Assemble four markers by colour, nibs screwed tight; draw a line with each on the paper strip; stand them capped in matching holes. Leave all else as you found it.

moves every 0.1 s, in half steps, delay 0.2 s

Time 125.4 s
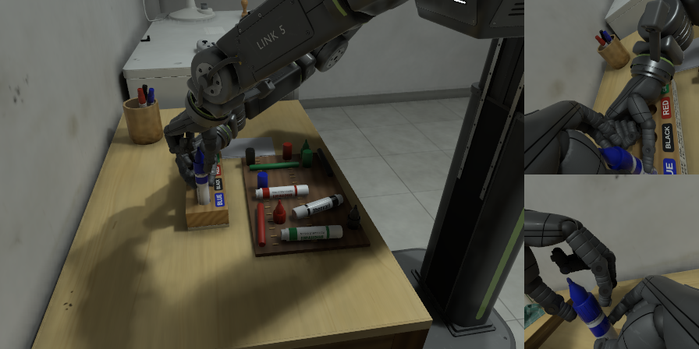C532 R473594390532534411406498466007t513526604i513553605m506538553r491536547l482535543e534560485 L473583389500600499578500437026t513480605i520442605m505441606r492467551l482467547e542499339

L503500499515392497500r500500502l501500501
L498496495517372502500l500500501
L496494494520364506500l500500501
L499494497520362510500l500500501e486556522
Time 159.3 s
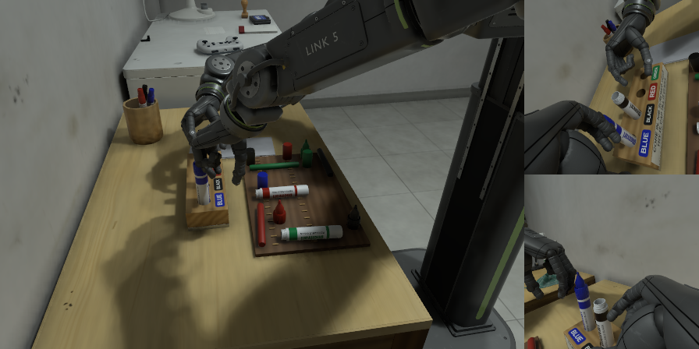C532 R476588414541561432426478436019t513517605i513562605m505537562r492534556l482533550e533559504 L484583381500600499582500442031t513482604i520439606m506439605r492466556l482468550e554502328

R612498557507412569500
R617502557501412568500
R618506558498410566500
R617510557494408564500e510484555
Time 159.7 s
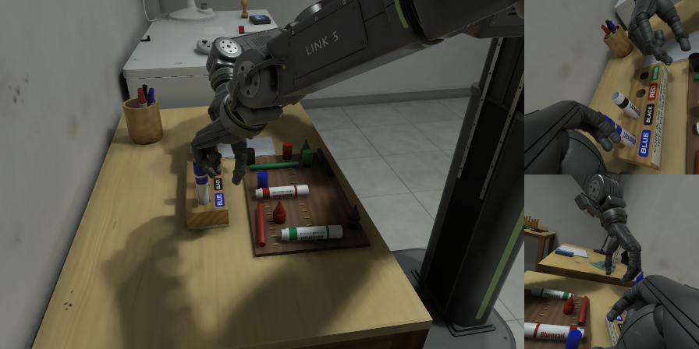C532 R492588424537583459478465409019t513517605i513562605m505537562r492534556l482533550e534556513 L484583381500600499582500442031t513482604i520439606m506439605r492466556l482468550e554502328

R613514556489408562500e499470558
R606516552483408559500e490458555
R598518550480406557500e487454547
R587520545477406553500e480454535
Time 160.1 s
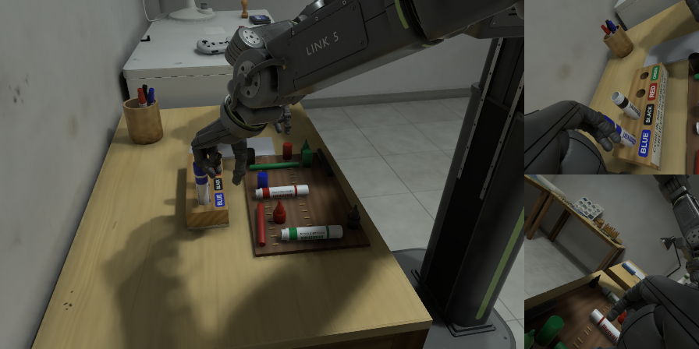C532 R511589434519594472539466415019t513517605i513562605m505537562r492534556l482533550e536554523 L484583381500600499582500442031t513482604i520439606m506439605r492466556l482468550e554502328

R574524540474404552500e473452522
R560528533472406546500e466452510
R543528526469408543500e462454496
R528526519473420536500e463462488
